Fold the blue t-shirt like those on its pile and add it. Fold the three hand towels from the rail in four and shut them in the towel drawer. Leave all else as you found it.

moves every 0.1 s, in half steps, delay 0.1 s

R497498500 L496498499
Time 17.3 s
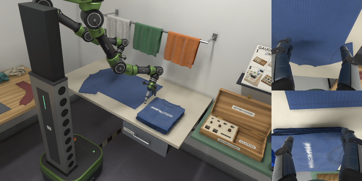C532 R547734604500600500552500586126t500425646i512574647m488574647e479656585 L472712687500600500448500415126t500575645i512426647m488426647e409630661

R496488499500492497500
R492474501502480491500
R489462501505470488500
R486456501505464485500 L494496498
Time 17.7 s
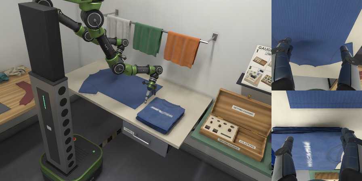C532 R546732604502600501547499588126t500425646i512574647m488574647e477657584 L473712687499600500448500415126t500575645i512426647m488426647e410630661

R486452501505460485500
R486452501505460485500
R486450501505460485500
R487452500505460485500
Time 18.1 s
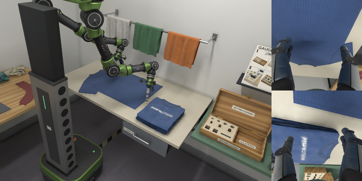C532 R545725604509599505527493596126t500425646i512574647m488574647e468662581 L472712687500600500448500415126t500575645i512426647m488426647e409630661

R487452500503460484500
R486452501505460485500
R486452501505460485500
R486452501505460485500
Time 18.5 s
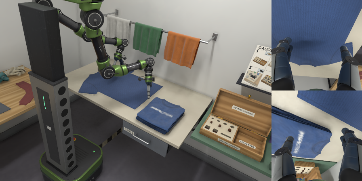C532 R543717605515598510505489599126t500425646i512574647m488574647e459664578 L472712687500600500448500415126t500575645i512426647m488426647e409630661

R487450500505460485500
R489450501503460484500
R487452500505460485500
R489452501506460484500
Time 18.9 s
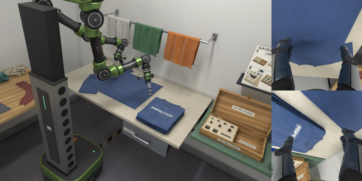C532 R542710605520597516482488598126t500425646i512574647m488574647e452666574 L472712687500600500448500415126t500575645i512426647m488426647e409630661

R487452500506460484500
R487452500506460484500
R487452500503460484500
R489452501505460485500
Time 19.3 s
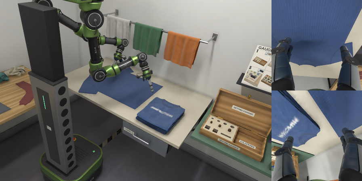C532 R540703606524594524460487591126t500425646i512574647m488574647e445667570 L472712687500600500448500415126t500575645i512426647m488426647e410630661

R489452501505460485500
R489452501506460484500
R487452500506460484500
R487452500506460484500
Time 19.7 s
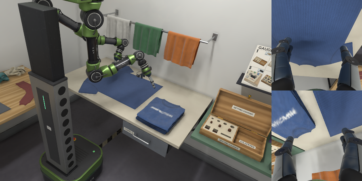C532 R539695606525592532440489579126t500425646i512574647m488574647e440667568 L472712687500600500448500415126t500575645i512426647m488426647e410630661

R487452500505460485500
R489450501505460485500
R489452501506460484500
R489452501506460484500
